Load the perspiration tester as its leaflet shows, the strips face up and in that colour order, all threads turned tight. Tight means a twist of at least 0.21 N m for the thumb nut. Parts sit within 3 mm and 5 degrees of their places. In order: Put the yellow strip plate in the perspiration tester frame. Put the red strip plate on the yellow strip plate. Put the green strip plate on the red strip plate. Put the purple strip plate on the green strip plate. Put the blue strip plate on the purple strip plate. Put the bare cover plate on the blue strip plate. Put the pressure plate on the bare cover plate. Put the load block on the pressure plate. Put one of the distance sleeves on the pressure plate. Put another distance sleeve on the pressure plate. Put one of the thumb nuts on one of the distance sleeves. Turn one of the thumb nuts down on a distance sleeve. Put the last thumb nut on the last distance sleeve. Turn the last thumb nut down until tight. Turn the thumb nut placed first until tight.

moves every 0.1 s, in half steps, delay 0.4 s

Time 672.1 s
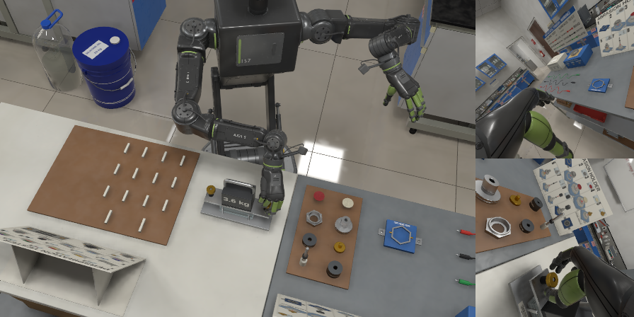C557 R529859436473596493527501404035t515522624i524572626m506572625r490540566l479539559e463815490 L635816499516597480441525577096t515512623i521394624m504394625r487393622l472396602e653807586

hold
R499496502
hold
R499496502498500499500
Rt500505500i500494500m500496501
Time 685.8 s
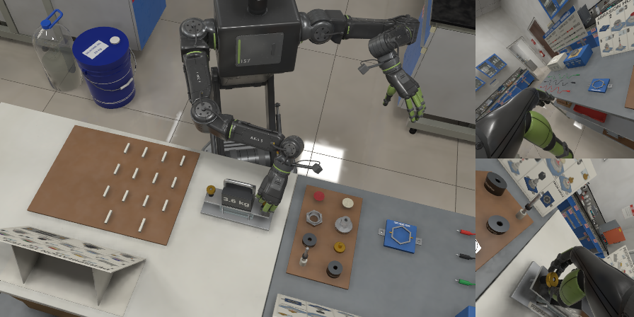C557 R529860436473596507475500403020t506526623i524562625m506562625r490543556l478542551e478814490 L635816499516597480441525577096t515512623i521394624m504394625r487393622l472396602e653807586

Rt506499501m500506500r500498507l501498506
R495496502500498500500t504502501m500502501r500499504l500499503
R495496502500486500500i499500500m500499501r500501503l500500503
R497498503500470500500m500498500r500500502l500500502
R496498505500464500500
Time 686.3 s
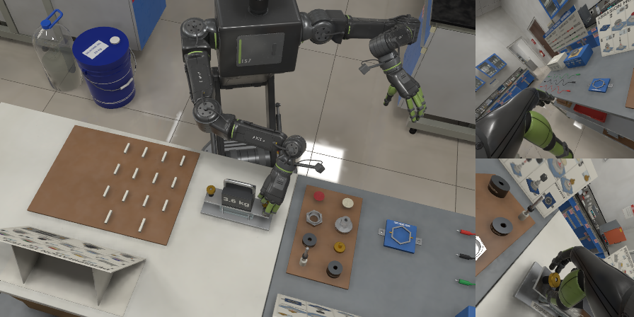C557 R531859436473596508475501403037t512519624i525571625m507572625r490542559l478541554e479814491 L635816500516597480441525577096t515512623i521394624m504394625r487393622l472396602e653807586

R494498504500462500500
R494498504501462498500r500500502l501500501
R496500505501462498500r500500502
R497498503498464499500r500499501
R495498502498464499500
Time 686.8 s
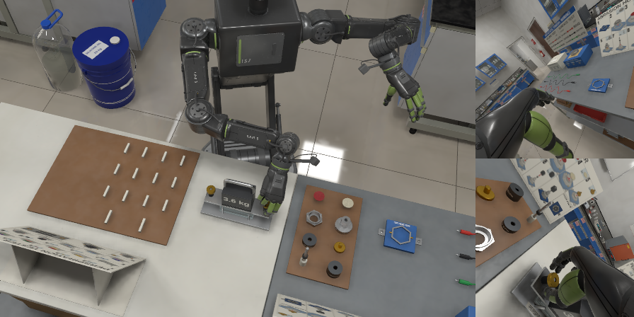C557 R530859436472596502496501400035t515521624i524572626m507572625r490541564l478539558e473814490 L635816500516597480441525577096t515512623i521394624m504394625r487393622l472396602e653806586

R495498502500462500500e464496501
R495496502501462498500
R495496502501462498500
R495498502500466500500
R495498502500480500500
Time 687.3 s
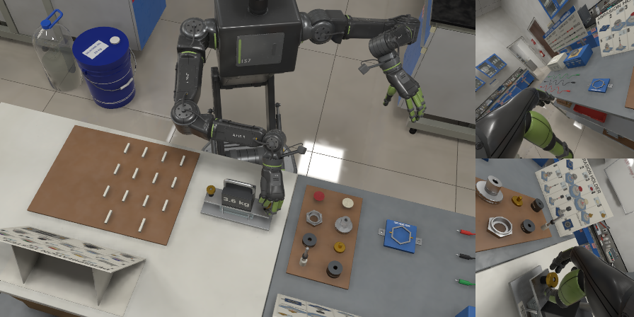C557 R529860436473596492530500405035t515521624i524572626m507572625r490540566l479539559e462815490 L635816499516597480441525577096t515512623i521394624m504394625r487393622l472396602e653807586

hold
hold
hold
Rt500505500i500494500m500495500
hold
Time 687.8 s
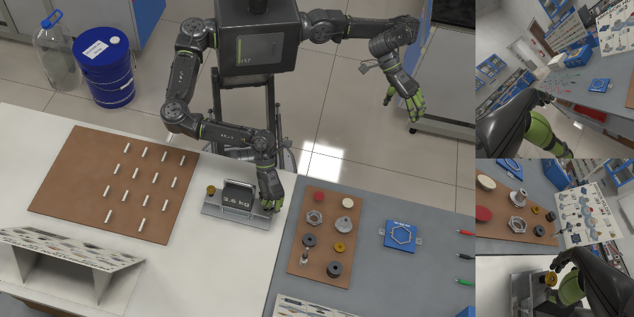C557 R528859436476596486555501416035t515521624i524572626m507572625r490540566l479539559e454815490 L635816499516597480441525577096t515512623i521394624m504394625r487393622l472396602e653807586

Rt500505500i500494500m500495500
Rt501500500i500494500m500495500
R499498502498498499500i500499500m500495500
Rm500495500
R497498501500500500500m500494500
Rt501509498i499493498m499497498
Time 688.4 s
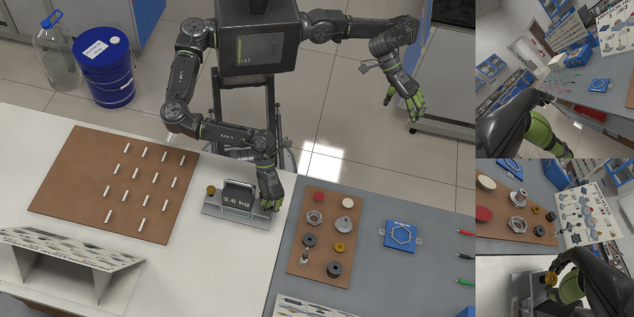C557 R528859436477596486554501416026t515525625i524566626m507567625r490540566l479539559e454815490 L635816500516597480441525577096t515512623i521394624m504394625r487393622l472396602e653807586

Rt502523493i498487496m499491495r500501498l500500498
R498498504t503535487i498482494m499486492r500500497
R498496504500508500500r500500497l501500497
R501496503500522500500t504529490i498484495m500489495r500500497
R504496502500534500500t504530489i496482494m499488495r500500497l501501498
R504496502500538500500t506534486i496481493m499486493r500500497l500500498
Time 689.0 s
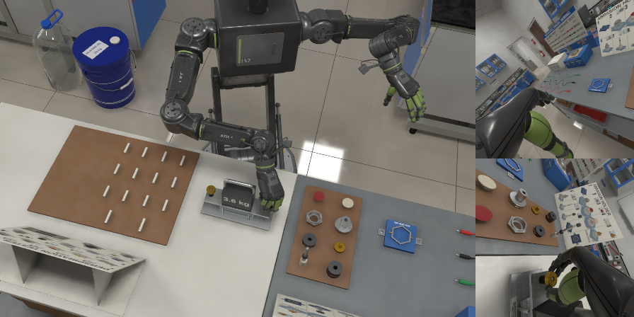C557 R528859436477596486555501416022t515525624i524564625m506562625r490540565l479539559e453815491 L635816499516597480441525577096t515512623i521394624m504394625r487393622l472396602e653807586

R503496503500538500500t509538483i496480492m499484492r500500497l500500498
R503496503500538500500t511540481i496479491m499483491l500500498e541494497
R504496502500538500500t513540482i496480492r500501497l500501498
R504496502500540500500t516540482m499482491l500501498
R503494503500540500500
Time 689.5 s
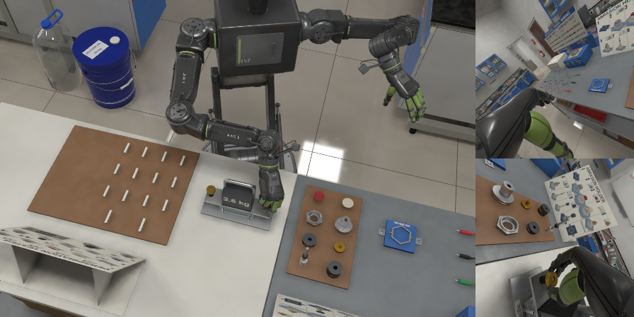C557 R529860436474596491536501407020t510527624i524562625m506561624r490540561l479540555e459815490 L635816499516597480441525577096t515512623i521394624m504394625r487393622l472396602e653807586

R505494504502538501500t519540481r499501499l500501499
R505496502502538501500
R504496502502540501500
R504496502500532500500t518540481m500480490r500502499
hold
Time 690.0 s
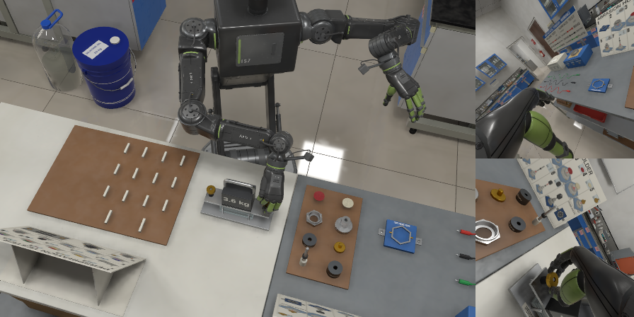C557 R529860436473596499502500400018t507527623i526560625m505562624r491541557l479541552e469815490 L635816499516597480441525577096t515512623i521394624m504394625r487393622l472396602e653807586

Rt519540481i495481492
R505498504500502500500
Rt520540480i494480491m497479489
hold
Rt511522493i497490496m500489495
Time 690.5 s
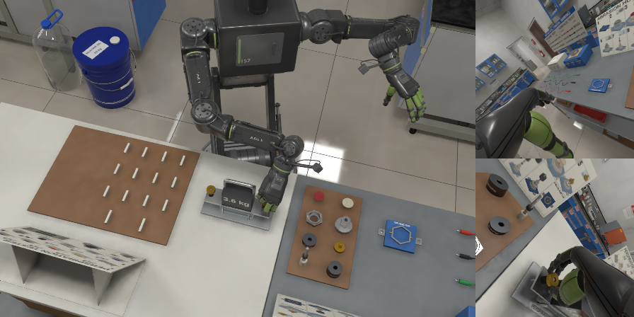C557 R529859436474596507475500403019t508528623i526560625m507563625r490543556l478542551e478815491 L635816499516597480441525577096t515512623i521394624m504394625r487393622l472396602e653807586

R503496503t496500500i502498500m506499500
Rt496498500i502500500m506502501
Rt496496500i502503500m502504500
Rt500492499i501509499m502508499r500499502l500499501
Rt503494500i500509500m501508499r500496503l500498504
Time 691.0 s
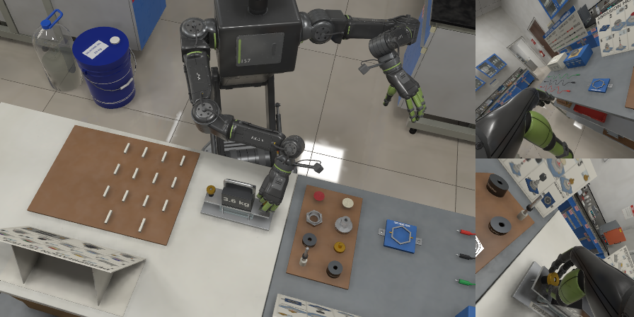C557 R529860436473596507475500403020t513527624i523562625m501563625r490543556l478542551e478815491 L635816499516597480441525577096t515512623i521394624m504394625r487393622l472396602e653807586

Rt505498500i498506500m500506499r500499505l500499503
Rm499500500r500499503l501499505
R496498500500492500500t503502500r500501505l501499504
R495498502500478500500l501499504
R496498505500466500500l500500502e463496494
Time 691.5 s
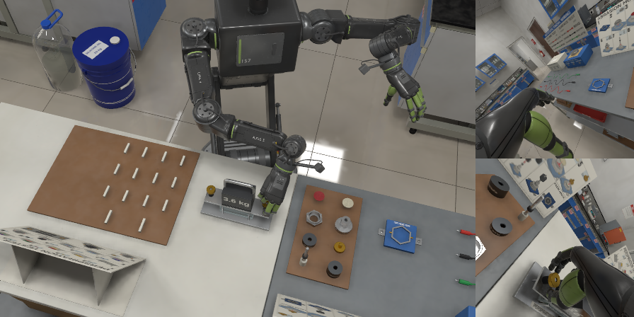C557 R531859436473596507475500403036t510520624i526570625m508573625r490542558l478541553e479814491 L635816500516597480441525577096t515512623i521394624m504394625r487393622l472396602e653807586

R496498505500462500500r500500502l500500501
R494496504500462500500l500500501
R494500504501462498500
R497498503501464498500r500499501
R497498503500464500500
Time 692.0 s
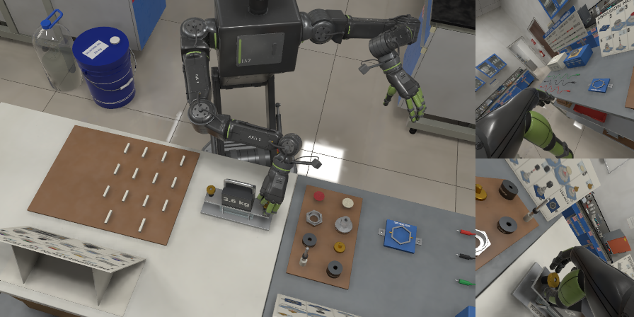C557 R530859436472596504489501401036t515521624i524572625m507573625r490541564l479539559e474814490 L635816499516597480441525577096t515512623i521394624m504394625r487393622l472396602e653807586

R495498502500462500500
R492498503500462500500
R495496502499464497500
R495496502499464497500e463494503
R495498502500470500500
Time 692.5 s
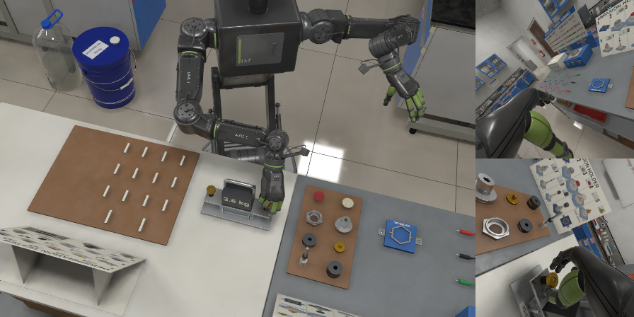C557 R529859436473596493527501404036t515521624i524572625m507573625r490540566l478539560e461815490 L635816499516597480441525577096t515512623i521394624m504394625r487393622l472396602e653807586

R497498501500486500500
R499498502
hold
hold
Rt500504500i500496500m500495500
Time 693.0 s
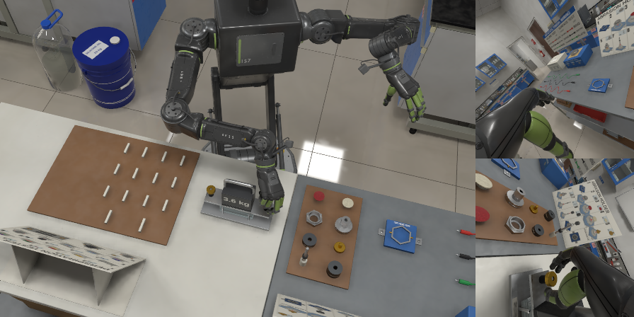C557 R528859436476596485555501416036t515521624i524572625m507573625r490540566l479539560e453814490 L635816499516597480441525577096t515512623i521394624m504394625r487393622l472396602e653807586

hold
Ri500496500m500495500
Rt500498500i500496500m500495500
Ri500496500m500495500
Ri500496500m500495500
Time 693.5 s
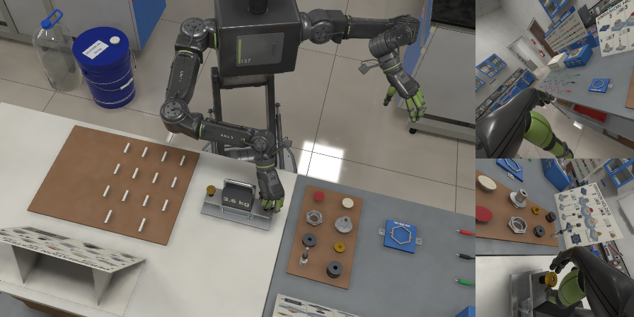C557 R529859436477596486555500416032t515523624i524570625m507570625r490540566l479539560e453814490 L635816499516597480441525577096t515512623i521394624m504394625r487393622l472396602e653807586

Ri500496500m500495500
Rt501503500i499499500m499498499
Rt502516497i498494498m499493497r500500498l500500498
Rt503531491i498487495m499487493r500500497l501500497
Rt504539484i497481492m499481490r500500497
Rt503534486i498482493m499483491r500500497l501501497
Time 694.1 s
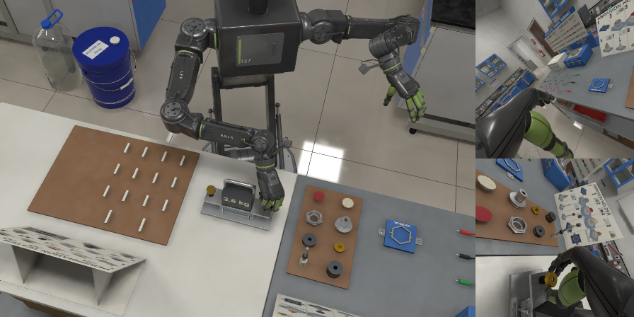C557 R529859436477596485555500416026t515522624i524564625m507562626r490540566l479539560e453814490 L635816499516597480441525577096t515512623i521394624m504394625r487393622l472396602e653807586

R499498502500508500500t503528491i498484495m499485494r500500497
R499498502500522500500t503527491m500486494r500500497l500500498
R501498503500534500500t504528490r500500497l500500498
R501498503500538500500l500500498
R501498503500538500500t506533487i496483494m499483492r500501497l500501498
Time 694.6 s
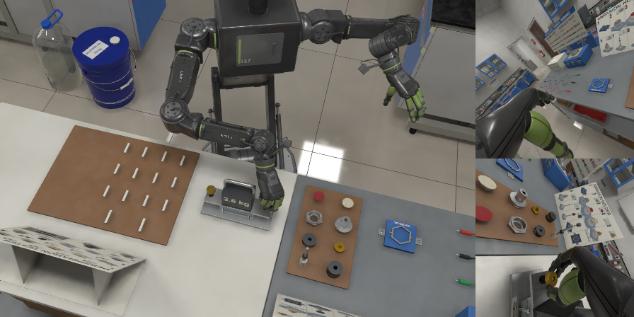C557 R528859436477596486554501416020t514526624i524563625m505561624r490540562l479540556e453814490 L635816499516597480441525577096t515512623i521394624m504394625r487393622l472396602e653807586

R501498503500538500500t508536485i496482493m499481491l500501498
R501498503500538500500t510539483i496481492m500479489
R501498503502538501500t512539483r499501499l500501499
R501496503502540501500t514539483l500501499
R502496501499540502500t516538483m506482490r499502499
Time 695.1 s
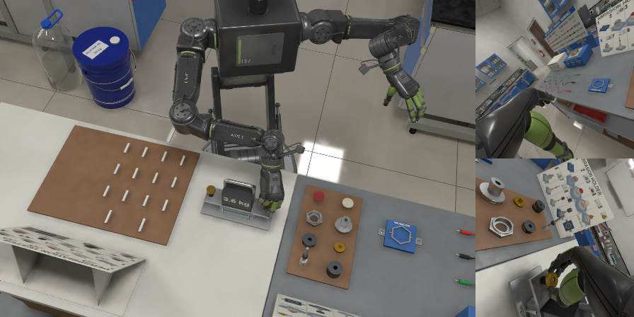C557 R529859436474596493526500403020t510526624i524561625m505562625r490541558l479540553e461815490 L635816499516597480441525577096t515512623i521394624m504394625r487393622l472396602e653807586

R504496502499538502500
R503496503502538501500e551488503
R503496503502532501500
Rt518538483i495480492
hold
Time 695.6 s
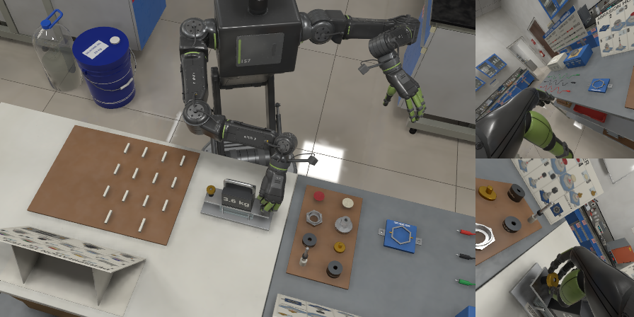C557 R529860436473596502492500400017t506527623i525560624m499559624r490542556l478542551e472815490 L635816499516597480441525577096t515512623i521394624m504394625r487393622l472396602e653807586

hold
Rt514530489i498483493m505485492
Rt504511498i500493498m502496499
Rt498499500i501500500m499502501
Rt498497499i501502499m498504500
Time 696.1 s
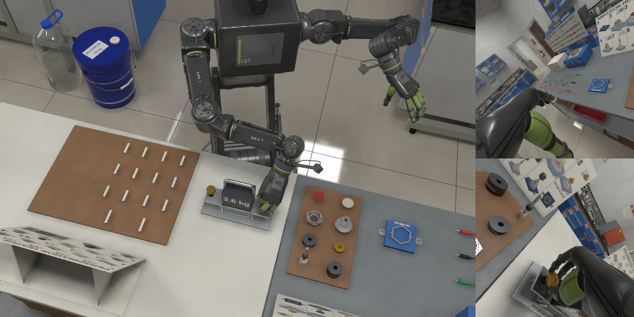C557 R529860436473596507475500403018t508527623i522563625m500558624r490543556l478542551e478814490 L635816499516597480441525577096t515512623i521394624m504394625r487393622l472396602e653807586

Rt500495499i501503499m498505499
Rt504492500i501508499m501510499r500498504l501498502
Rt506495501i500509500m506510499r500499504l500499503
Rt506499502i500505501m507508500r500498507l501498506
R497498501500498500500t504502501i500500501m505502501
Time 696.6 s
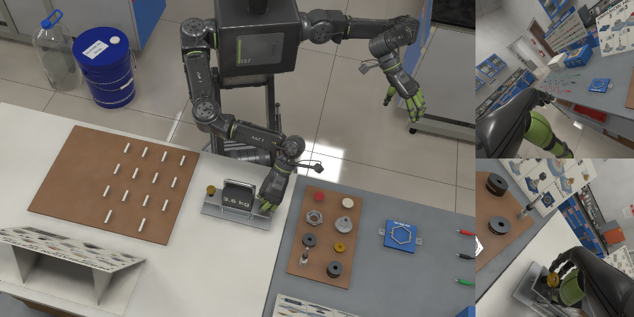C557 R530859436473596508475500403024t507525623i523565625m498563626r490543556l478542551e479814491 L635816499516597480441525577096t515512623i521394624m504394625r487393622l472396602e653807586

R497498501500486500500m503499500r500499505l500500502
R497498503498474499500i500499500m501498500r500500502l500500502
R494498504499468497500r500500502
R494498504501466498500t501500500m500499500l501499502
R494496504500466500500
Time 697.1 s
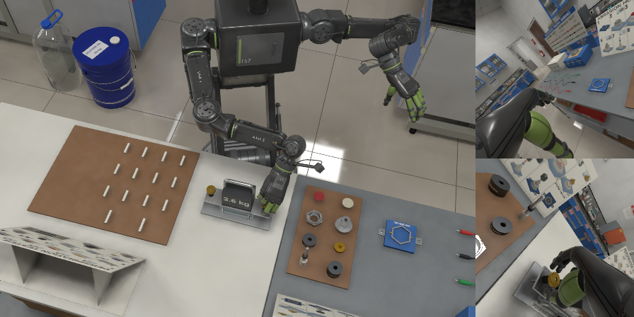C557 R530859436473596507476501403037t514521624i524572626m505574625r490540563l479539557e479814491 L635816500516597480441525577096t515512623i521394624m504394625r487393622l472396602e653807586

R497498503500466500500
R497498503500466500500l500500501
R497498503500466500500
R495496502501468498500
R495498502501468498500
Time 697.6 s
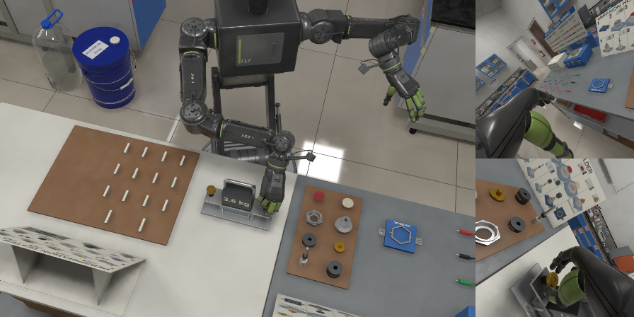C557 R529859436472596499506500400035t515521624i524572626m506572625r490540566l479539559e469815490 L635816499516597480441525577096t515512623i521394624m504394625r487393622l472396602e653807586

R495498502500466500500e466494502
R495498502500468500500
R496496500499480497500
hold
R498498504500500500500
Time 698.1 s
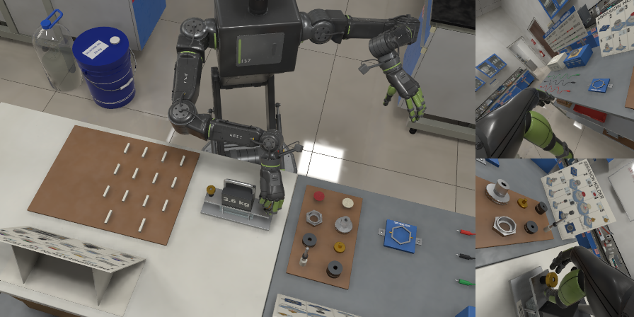C557 R529859436474596491537501407035t515521624i524572626m506572625r490540566l478539560e460815490 L635816499516597480441525577096t515512623i521394624m504394625r487393622l472396602e653807586

hold
hold
Rt500505500i500494500m500496500
hold
Ri500494500m500496500
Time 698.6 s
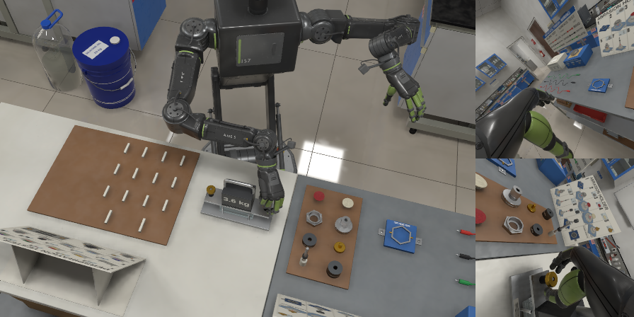C557 R529859436476596488548501412035t515521624i524572626m506572625r490540566l478539560e455815490 L635816499516597480441525577096t515512623i521394624m504394625r487393622l472396602e653807586

Rt500499500i500494500m500496500
Rt500499500i500494500m500496500
Ri500499499m500496500
R497498501m500496500
Rm500496500
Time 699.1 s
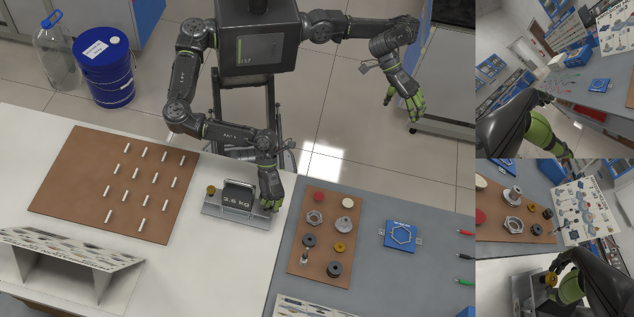C557 R529859436476596488548501412027t515524625i524566626m506567625r490540566l478539560e455815490 L635816500516597480441525577096t515512623i521394624m504394625r487393622l472396602e653807586

Rm500498500
Rt501517496i499493498m500494497r500500499l501500499
Rt503529491i498487496m500488494r500500497l501500497
Rt502526492
R499496502500502500500t503529490i498486496m499487494r500500497l501500497
R499498502500516500500r500500497l501501497
R502498501500530500500
R502498501500536500500t505530489i497486495m500486494r500500497l500500498
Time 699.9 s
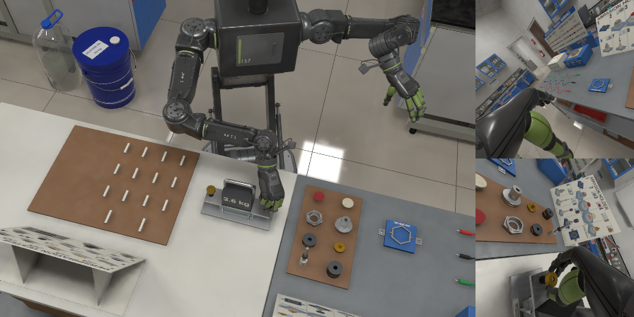C557 R529859436476596488548501412022t515526624i524564625m506562625r490540565l479539559e455815490 L635816499516597480441525577096t515512623i521394624m504394625r487393622l472396602e653807586

R502496501500538500500t507534486i497485494m500484492r500501497l500500498
R501496503500538500500t509538483i497483493m500482491l500500498
R501496503500538500500t511540482r500501498l500501498
R504496502500538500500t513540482m499481491r500501498
R505496502500538500500t514539482m498481490l500501499
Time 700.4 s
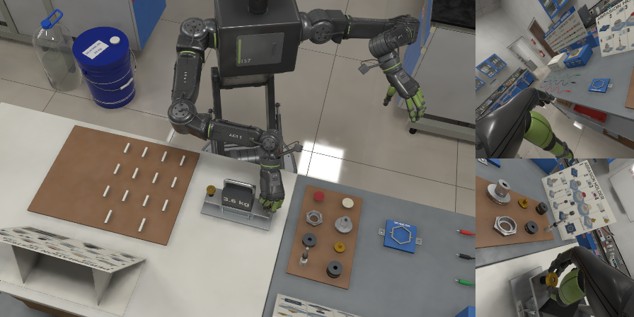C557 R529859436474596492532501405021t511526624i524562625m505562625r490540560l479540554e460815490 L635816499516597480441525577096t515512623i521394624m504394625r487393622l472396602e653807586

R507496503500538500500
R507494503500536500500t518539482r500501499l500501499
R506494505500524500500
R506494505t522539481m496480490r500501499
hold
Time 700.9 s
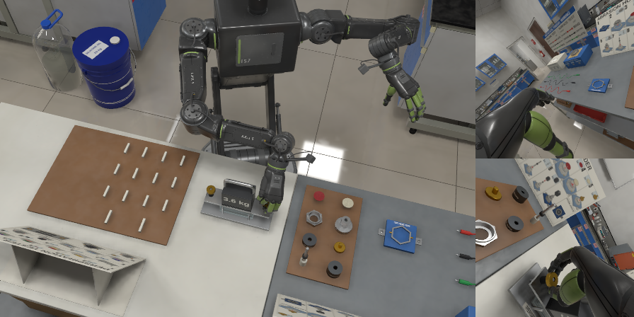C557 R529860436473596501497501400019t507527623i525561624m508562625r490541557l478541552e471815490 L635816499516597480441525577096t515512623i521394624m504394625r487393622l472396602e653807586

Rt518539481i495484494m497477489r499501500
Rt513530489i496487495m500483492
Rt504511498i499495499m501494498r500500499
Rt499499500i501500500m501501500r501499500
Rt499497500i501502500m501503500
